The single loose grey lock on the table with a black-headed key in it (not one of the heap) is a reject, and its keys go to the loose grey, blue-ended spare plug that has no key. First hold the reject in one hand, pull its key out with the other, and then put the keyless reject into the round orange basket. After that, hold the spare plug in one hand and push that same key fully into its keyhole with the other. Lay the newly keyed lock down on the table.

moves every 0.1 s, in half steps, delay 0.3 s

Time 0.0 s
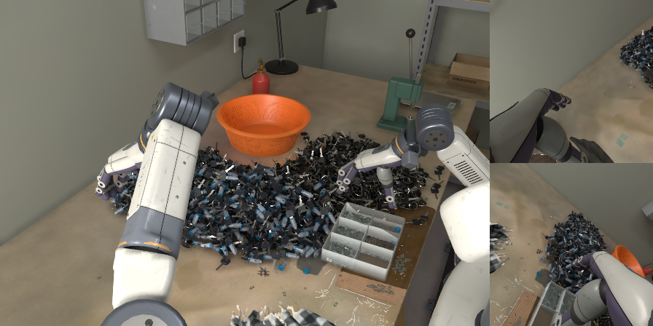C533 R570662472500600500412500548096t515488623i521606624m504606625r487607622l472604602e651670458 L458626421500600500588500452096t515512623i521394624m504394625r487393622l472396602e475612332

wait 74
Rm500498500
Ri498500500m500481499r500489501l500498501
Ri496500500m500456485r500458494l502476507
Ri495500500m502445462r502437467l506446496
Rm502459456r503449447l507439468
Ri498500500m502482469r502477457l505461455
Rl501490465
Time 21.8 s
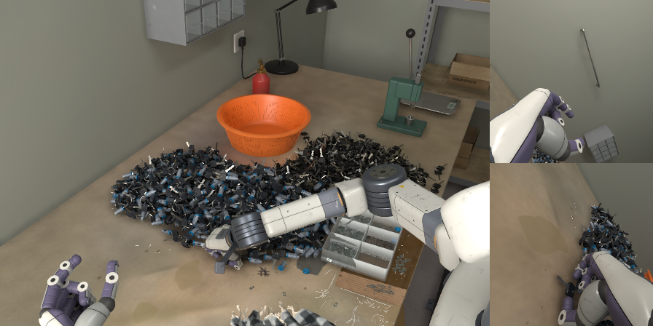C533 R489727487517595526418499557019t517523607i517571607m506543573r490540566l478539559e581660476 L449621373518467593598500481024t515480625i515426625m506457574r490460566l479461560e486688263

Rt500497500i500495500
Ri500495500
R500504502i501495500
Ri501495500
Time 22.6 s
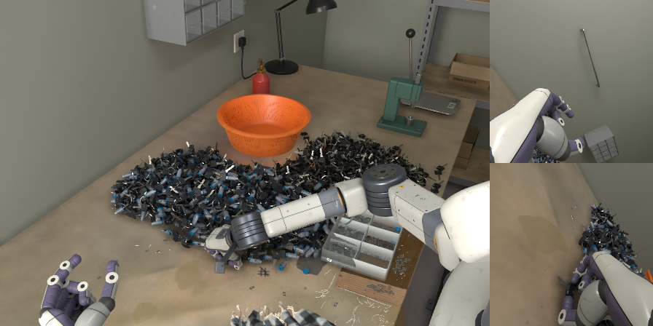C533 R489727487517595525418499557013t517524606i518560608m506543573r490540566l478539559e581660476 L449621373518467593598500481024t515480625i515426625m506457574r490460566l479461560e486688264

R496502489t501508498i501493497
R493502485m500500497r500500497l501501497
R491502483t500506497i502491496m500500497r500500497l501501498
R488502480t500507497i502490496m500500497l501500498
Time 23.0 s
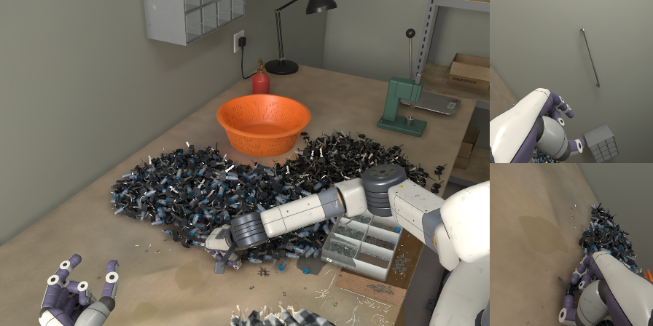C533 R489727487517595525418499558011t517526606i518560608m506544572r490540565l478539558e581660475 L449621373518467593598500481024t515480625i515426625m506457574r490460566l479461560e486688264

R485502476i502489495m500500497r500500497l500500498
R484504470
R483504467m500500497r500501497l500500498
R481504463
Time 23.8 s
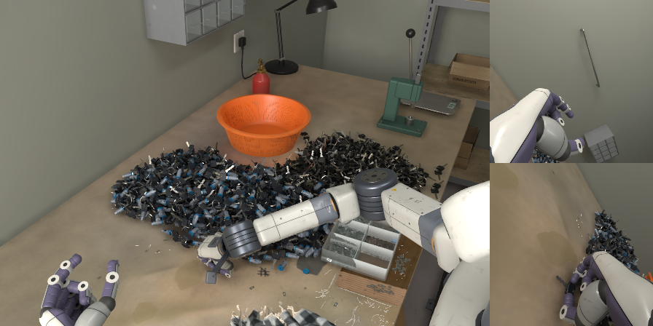C533 R485727478517595525418499557009t517528608i518561609m506544565r490540558l479540553e575662473 L449621373518467593598500481024t515480625i515426625m506457574r490460566l479461560e486688264

R481504467
R484504470
R487504474r499502499
R490504480
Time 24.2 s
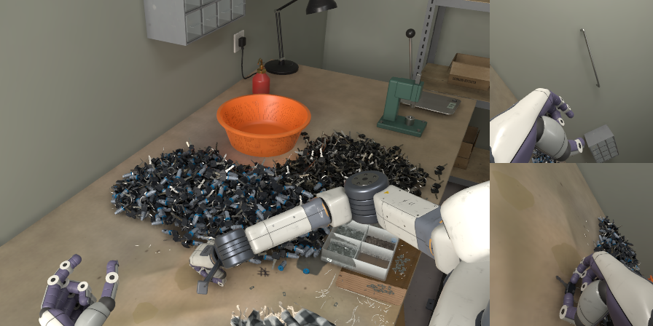C533 R480727471517595525418499557009t518528608i518561609m506545563r490541557l478541551e570663471 L449621373518467593598500481024t515480625i515426625m506457574r490460566l479461560e486688264

R491504483
R494504489
R497504493
hold
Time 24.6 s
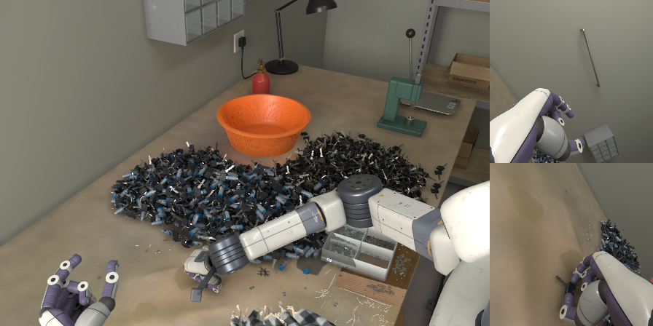C533 R478727466517595525418499557009t518528608i518561609m506545563r490543556l478542551e567664469 L449621373518467593598500481024t515480625i515426625m506457574r490460566l479461560e486688264

hold
hold
hold
Rt500506496i502490495
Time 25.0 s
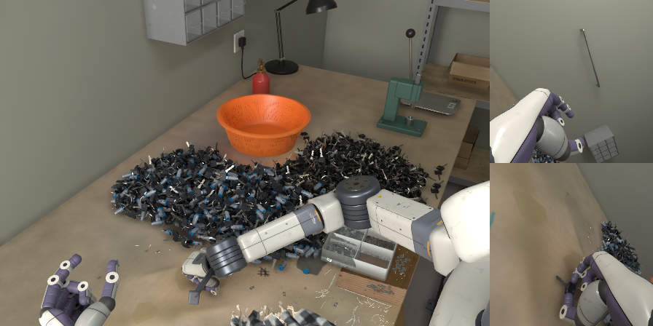C533 R477727465517595525418499557009t518528608i518561609m506545563r490543556l478542551e565664469 L449621373518467593598500481024t515480625i515426625m506457574r490460566l479461560e486688264

Rt500503498i501495498
Rt500499500i500501500
Rt500497500i500503500
Rt499495500i499505500
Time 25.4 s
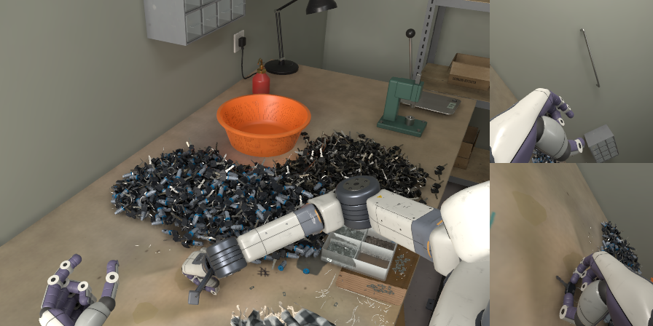C533 R477727465517595525418499557009t518528608i518561609m506545563r490543556l478542551e565664469 L449621373518467593598500481024t515480625i515426625m506457574r490460566l479461560e486688264

Rt499492500i499509499m500499504r500499502l500499501
Ri498509499m500500506r500498506l501498505
Rt500495499i499508499m500500506r500499505l500499504
Rt500499499i500502500m500500508r500499508l501498507
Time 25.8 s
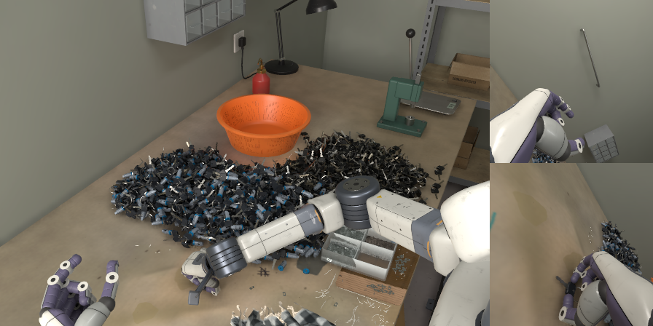C533 R477727465517595525418499557013t517526607i518563608m506545563r490543556l478542551e565664469 L449621373518467593598500481024t515480625i515426625m506457574r490460566l479461560e486688263

Rt500502499i500497500l501499505
Rt500506499i501494499m500500501r500500501l501500501
Rt500506499i501494499m500500497r500500497l501501497
Rt500505499i500495499l501500497
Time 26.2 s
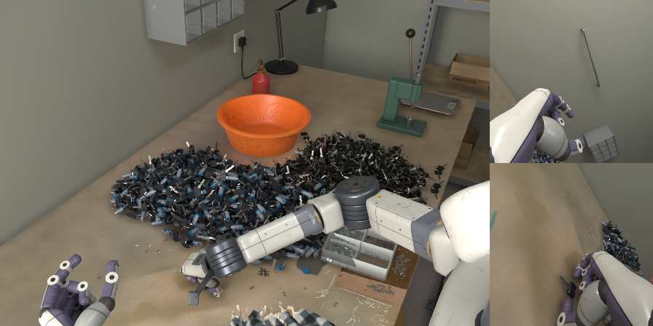C533 R477727465517595525418500557023t517520606i517573607m506544570r490541562l478540556e565664468 L449621373518467593598500481024t515480625i515426625m506457574r490460566l479461560e486688264

R500494500t500505499i500496499m500500497r500500497l501501498
R500486500t500498501i499504501m500500504r500499503l500500504
R500476502
R500468502500498500500m500500504l500499503
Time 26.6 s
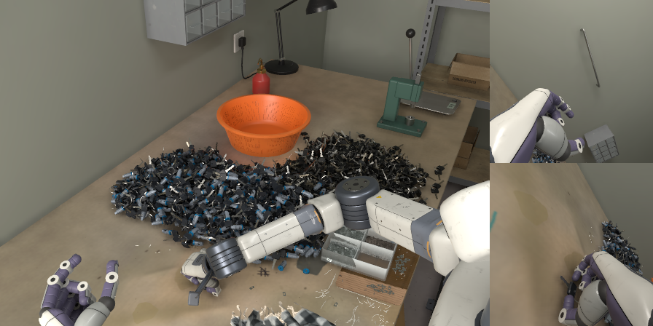C533 R477727465517595525418500557014t517526605i518566606m506544571r490541562l479540556e565664469 L449621373518467593598500481024t515480625i515426625m506457574r490460566l479461560e486688264

R502464512496490501500r500500502
R504464522490482502500e535472524
R508470531485474505500
R509478535481468506500
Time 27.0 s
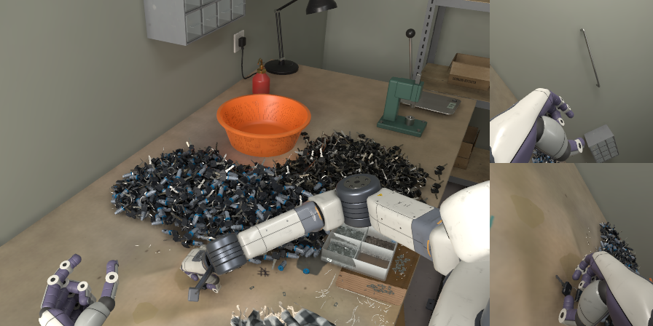C533 R477724465517595525418500557017t517525606i517569607m506544574r490540565l479539560e566663469 L449621373518467593598500481024t515480625i515426625m506457574r490460566l479461560e486688264

R509484537481466508500
R507488537481466508500
R510490539481466508500
R509492537481466506500
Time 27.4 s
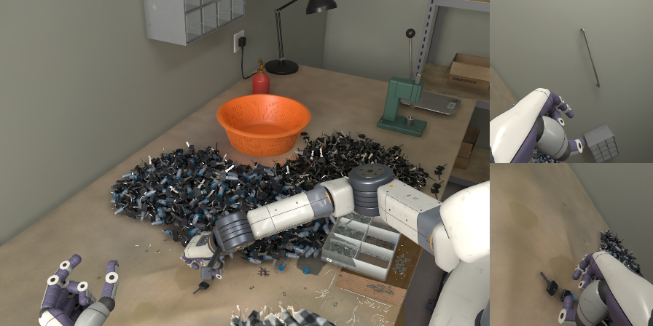C533 R478718469511597519410502544017t517524606i517570607m506544574r490540566l479539559e574658474 L449621373518467593598500481024t515480625i515426625m506457574r490460566l479461560e486688263

R506492533483470505500
R506494529487474505500
R505496524489480504500
R503496518493484503500
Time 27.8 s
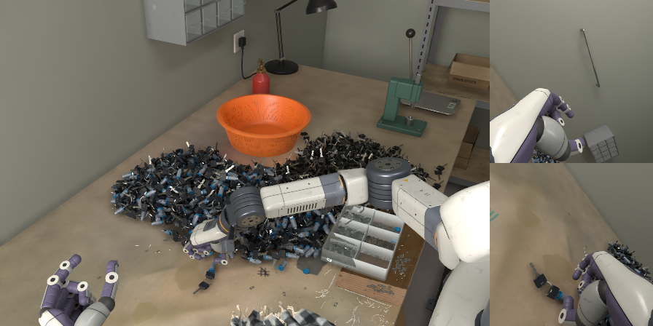C533 R479716476504600509402502522017t517524606i517570607m506544574r490540566l479539559e583656477 L449621373518467593598500481024t515480625i515426625m506457574r490460566l479461560e486688263

R502498510494490503500
hold
hold
hold
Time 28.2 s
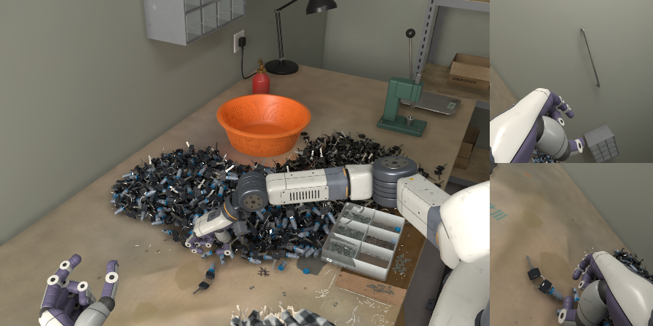C533 R480715480500600501400500508017t517524606i517570607m506544574r490540566l479539559e586656478 L449621373518467593598500481024t515480625i515426625m506457574r490460566l479461560e486688263

R500500500
hold
hold
hold
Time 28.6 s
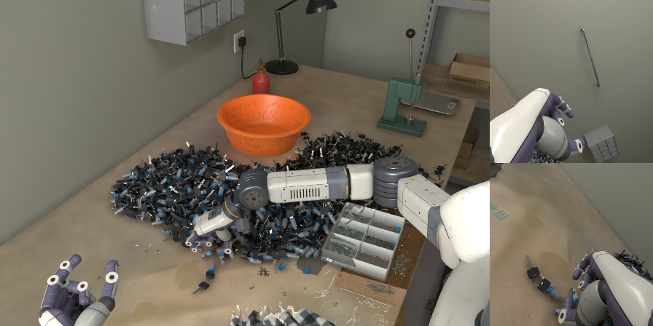C533 R480715481500600500400500506017t517524606i517570607m506544574r490540566l479539559e586656478 L449621373518467593598500481024t515480625i515426625m506457574r490460566l479461560e486688264

hold
hold
hold
hold
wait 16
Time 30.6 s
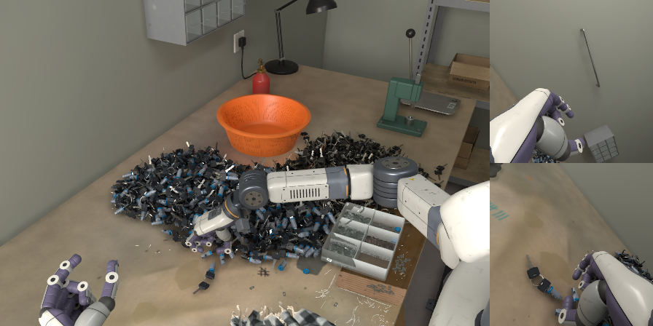C533 R480715481500600500400500506017t517524606i517570607m506544574r490540566l479539559e586656478 L449621373518467593598500481024t515480625i515426625m506457574r490460566l479461560e486688264

hold
hold
hold
hold
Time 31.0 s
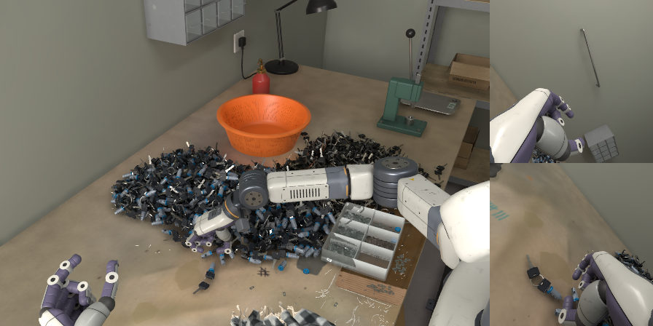C533 R480715481500600500400500506017t517524606i517570607m506544574r490540566l479539559e586656478 L449621373518467593598500481024t515480625i515426625m506457574r490460566l479461560e486688264

hold
hold
hold
hold
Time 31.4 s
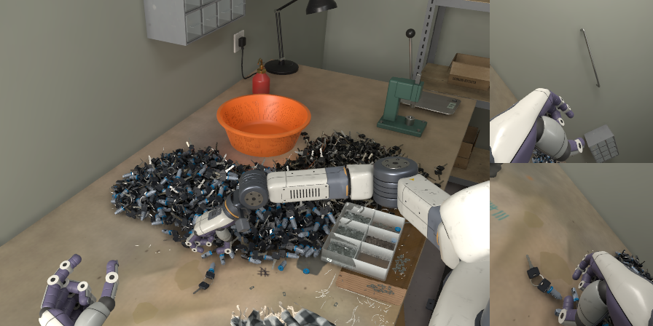C533 R480715481500600500400500506017t517524606i517570607m506544574r490540566l479539559e586656478 L449621373518467593598500481024t515480625i515426625m506457574r490460566l479461560e486688264

hold
R501504496508498498500t500502500i500499500
R502512489516498499500i500498500m500500499r500501499
R504526487518496499500t500503500i500497500m499500500r500501500e498498500
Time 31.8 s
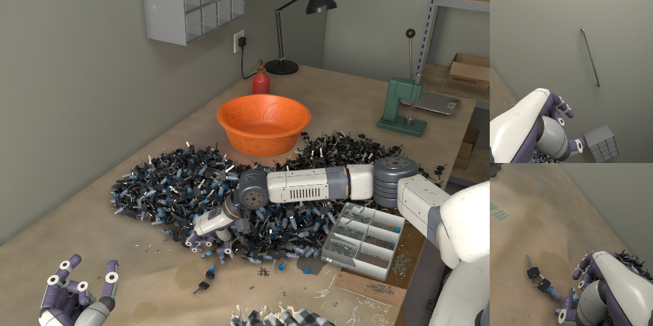C533 R480715481500600500400500506017t517524606i517570607m506544574r490540566l479539559e586656478 L449621373518467593598500481024t515480625i515426625m506457574r490460566l479461560e486688264

R504540489516498499500m500500499
R503546495510498500500m500500501
R502544498t500501499i500498499m501500500
R500538500t500499500i500500501m500500501
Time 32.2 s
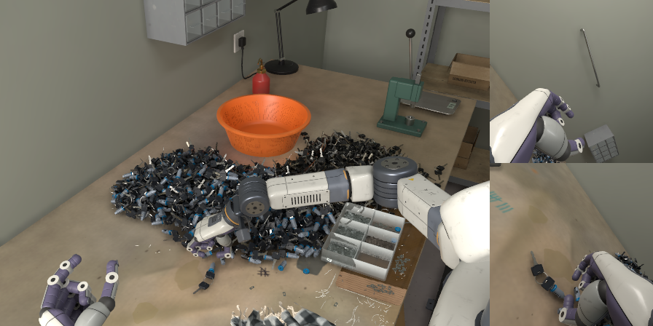C533 R481718480500600509400500504014t517526606i517568607m506544574r490540566l479539559e586656478 L449621373518467593598500481024t515480625i515426625m506457574r490460566l479461560e486688264

R500528500t500501499i500497499m500500499r500500499
R500520500t501500501i500500501m499500500r500499500
R500512500
Rt500499501m500500501
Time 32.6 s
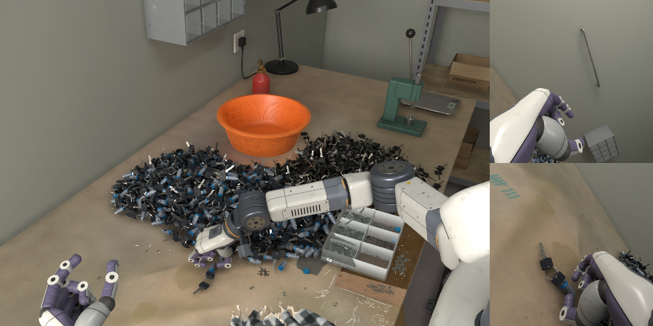C533 R481726479500599512400500503013t517527606i517567608m506544574r490541566l479539559e585659477 L449621374518467593598500481024t515480625i515426625m506457574r490460566l479461560e486688264

hold
hold
Rt500505500i500496501
hold
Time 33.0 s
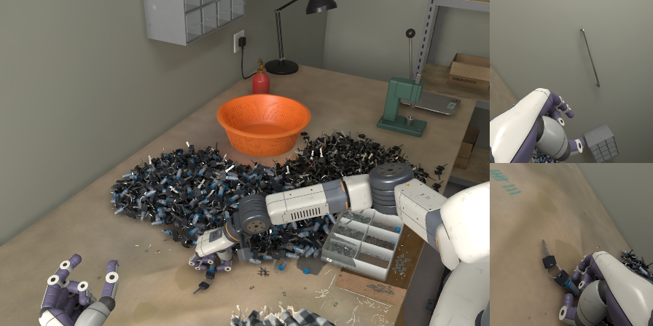C533 R481728479500599512400500503012t517527607i518566607m506543574r490540566l479539559e585660477 L449621373518467593598500481024t515480625i515426625m506457574r490460566l479461560e486688264

Ri500495500
Rt500502500i500495500
Rt500502500i501495500
Ri500495500
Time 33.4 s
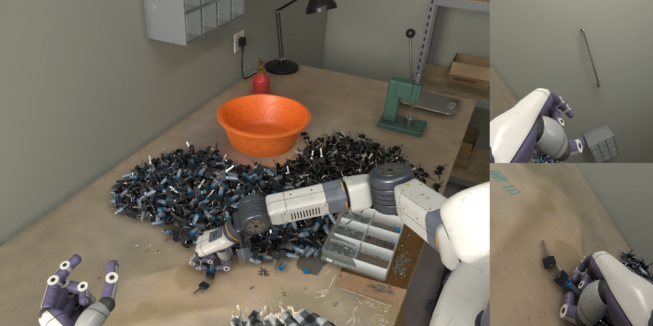C533 R481728479500599512400499503007t517531607i518563608m506543574r490540566l479539559e585660477 L449621373518467593598500481024t515480625i515426625m506457574r490460566l479461560e486688264

Rt500503499i500495500
Rt501503497i501496498m500500499r500501499
Rt502509495i502492495m500500497r500500497l500500498
Rt502514492i503487492l501500497
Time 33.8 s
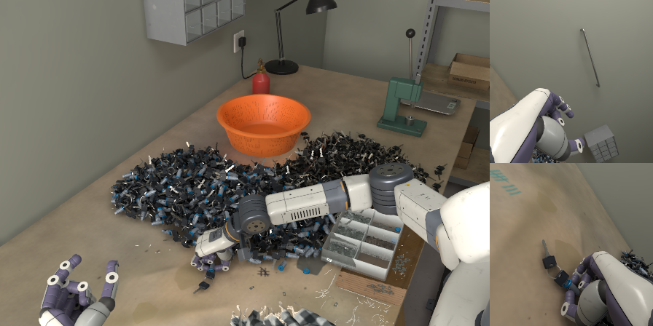C533 R481728479500599512400500503003t517533607i518558608m506543574r490540566l479539559e585660477 L449621373518467593598500481024t515480625i515426625m506457574r490460566l479461560e486688264

Ri502488493m500500497r500500497
Rt501514493i502487493m500500497r500500497l501501497
Rm500500497r500500497
Rm500500497r500500497l500500498
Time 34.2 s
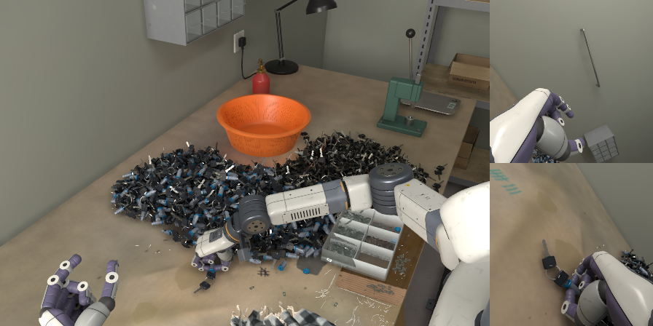C533 R481728479500599512400500503000t518535605i519556606m506543572r490540563l479539557e585660477 L449621373518467593598500481024t515480625i515426625m506457574r490460566l479461560e486688264

Rt503514493i500487493m500500497r500500497l500500498
hold
Rt504514493m500500497r500501498l500501498
hold
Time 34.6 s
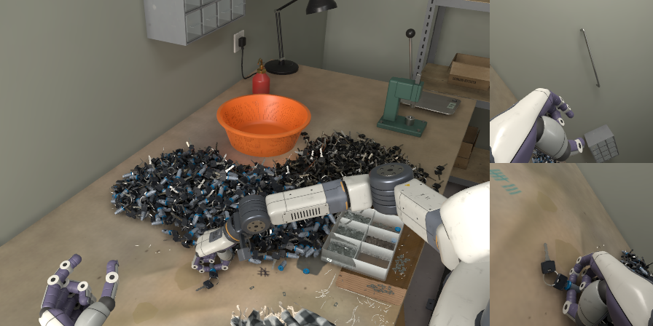C533 R481728479500599512400500503000t516535605i522556607m506544568r490540560l479539554e585660477 L449621373518467593598500481024t515480625i515426625m506457574r490460566l479461560e486688264

hold
Rm500501498r500501499l500501499
hold
R500498500
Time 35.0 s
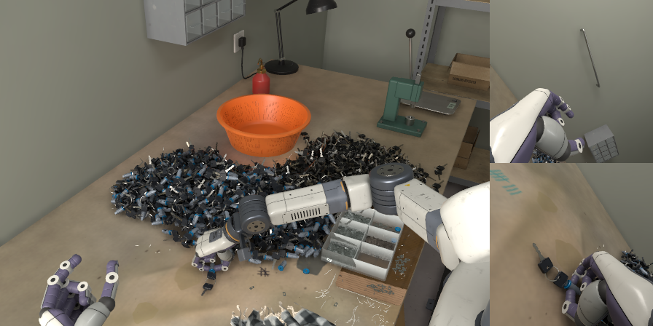C533 R481728479500599512400500503000t518535606i519556607m506544565r490541558l479540552e585660477 L449621373518467593598500481024t515480625i515426625m506457574r490460566l479461560e486688264

R500496500r499501499l500501499
R500490500
R498484500
R498480500
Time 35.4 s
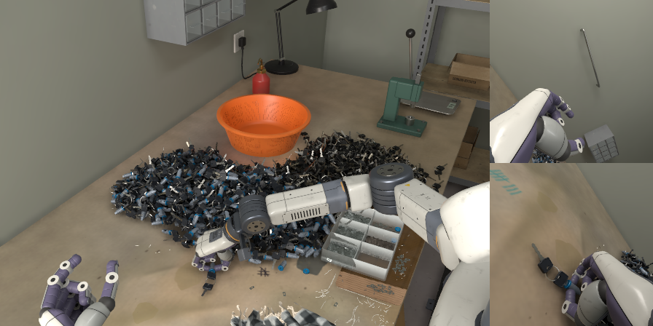C533 R481728479500599512400500503000t518535606i519556607m506545563r490541557l478541551e585660477 L449621373518467593598500481024t515480625i515426625m506457574r490460566l479461560e486688264

R500480500
R500486500
R500492500
R500498500
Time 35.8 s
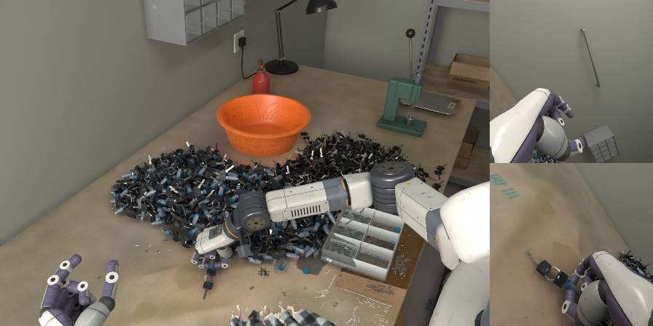C533 R481725479500599512400500503000t518535606i519556607m506545563r490542556l478542551e585659477 L449621373518467593598500481024t515480625i515426625m506457574r490460566l479461560e486688264

hold
hold
hold
hold
